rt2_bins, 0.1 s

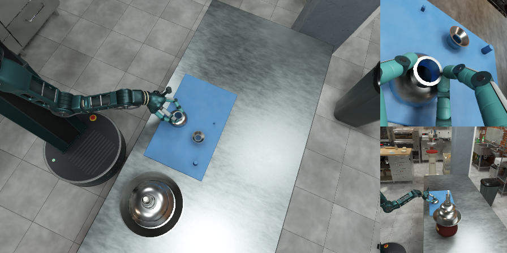R 564 316 954, 86 7 -50, 13 -99 8, 26, tips 0 -48 152, 7 4 152, -6 4 152. Base. Camera 802 -28 2019, -15 31 -94, 82 58 6

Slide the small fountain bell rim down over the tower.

0 128 128 128 128 128 128 236 128 130 128 128 128 128 128 128 128 128 128 128
